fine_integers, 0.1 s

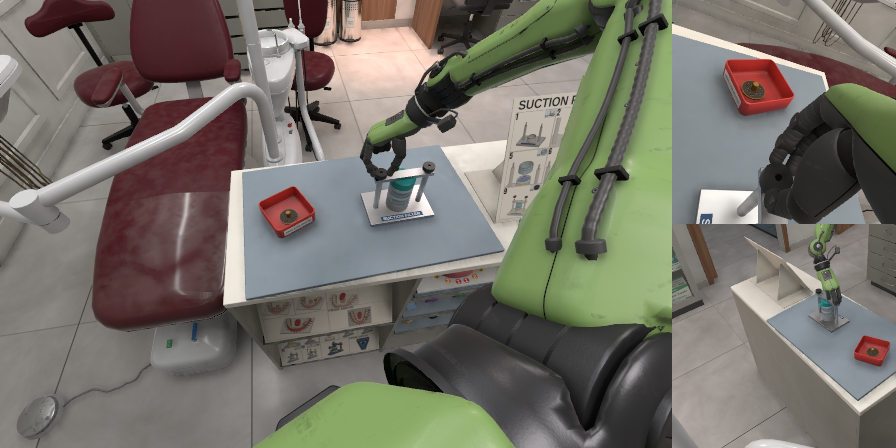R 481 -381 154, -12 6 -99, 69 72 -4, 19, tips 14 28 124, 24 63 125, 6 62 124, -10 43 56. Base. Camera 112 -39 626, 50 -30 -81, -52 -86 0
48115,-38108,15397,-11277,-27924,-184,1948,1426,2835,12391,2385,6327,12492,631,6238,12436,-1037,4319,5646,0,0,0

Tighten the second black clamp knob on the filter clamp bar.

48113,-38026,15484,-11237,-27973,-126,513,1530,3250,12385,2393,6132,12499,635,6137,12436,-1032,4245,5596,-1,1,0
